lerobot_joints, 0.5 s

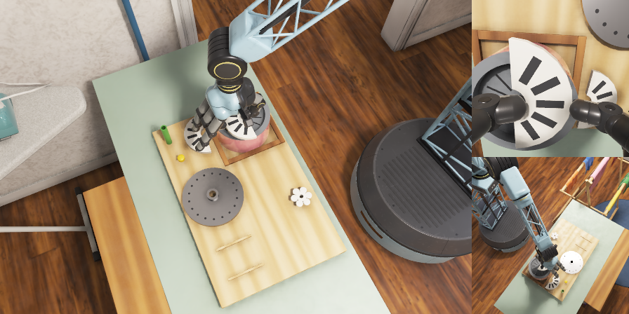R joints 23 51 -5 85 6 44 -23, 739 -348 142, -1 0 -100, 99 -13 0, 42, tips 0 -36 158, 30 107 171, 0 29 160, -30 95 177. Torso joints 559. Camera 990 136 1076, -20 -38 -90, -85 52 -3
{"j1.pos": 23.4, "j2.pos": 50.9, "j3.pos": -5.5, "j4.pos": 85.5, "j5.pos": 5.5, "j6.pos": 44.0, "j7.pos": -23.1, "grip.pos": 27, "thumb_x.pos": 0.0, "thumb_y.pos": -35.7, "thumb_z.pos": 158.3, "index_x.pos": 30.3, "index_y.pos": 107.4, "index_z.pos": 170.7, "middle_x.pos": 0.0, "middle_y.pos": 29.2, "middle_z.pos": 159.9, "ring_x.pos": -30.3, "ring_y.pos": 94.9, "ring_z.pos": 176.5, "t1.pos": 559.2}

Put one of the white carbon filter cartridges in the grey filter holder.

{"j1.pos": 25.9, "j2.pos": 53.5, "j3.pos": -5.4, "j4.pos": 82.9, "j5.pos": 5.5, "j6.pos": 43.8, "j7.pos": -25.0, "grip.pos": 18, "thumb_x.pos": 0.0, "thumb_y.pos": -26.7, "thumb_z.pos": 155.1, "index_x.pos": 30.3, "index_y.pos": 107.7, "index_z.pos": 170.5, "middle_x.pos": 0.0, "middle_y.pos": 15.4, "middle_z.pos": 154.6, "ring_x.pos": -30.3, "ring_y.pos": 94.5, "ring_z.pos": 176.7, "t1.pos": 559.2}
